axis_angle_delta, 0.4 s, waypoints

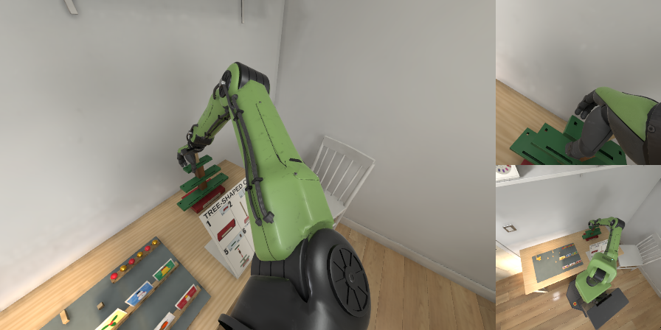R 612 -444 247, 5 5 -100, 99 -15 4, 55, tips 15 12 124, 23 82 126, 7 81 125, -10 40 66. Base. Head -60 39. Camera 93 -75 723, 39 -68 -63, -87 -50 0

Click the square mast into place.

position: 0.4 2.7 2.9; rotation: 0.69 -0.37 0.63 3.2; gripper: 5.5; thumb: 0.0 0.0 0.0; index: 0.0 0.0 0.0; middle: 0.0 0.0 0.0; ring: 0.0 0.0 0.0
base: 0.0 0.0 0.0
head: 0.1 0.0
